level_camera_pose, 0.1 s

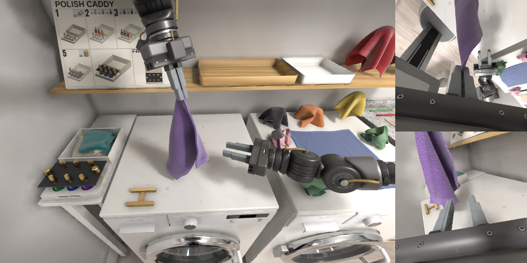R 100 398 365, -91 12 40, 40 0 91, 29. L -40 202 369, 26 92 -31, 76 0 65, 3. Base. Head -3 41. Camera 558, 0 66 75, 100 0 0
R525599341409512540540500591029 L490550342526592469576500565003 B500500500 E500500

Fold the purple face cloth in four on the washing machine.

L490550342526592470576500565000
